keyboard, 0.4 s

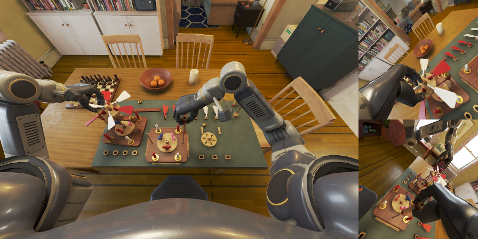R 23 417 252, -4 100 0, -100 -4 0, 11, tips 15 34 125, 24 59 125, 6 60 125, -10 43 56, -22 42 51. L -339 394 310, 0 100 0, -17 0 -99, 23, tips 15 -27 125, 24 -66 125, 6 -66 125, -10 -40 66, -21 -39 59. Base. Head 0 58. Camera 711, 0 85 53, 100 0 0

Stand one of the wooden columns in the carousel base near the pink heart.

R> a2 f13 s1 l1 x11
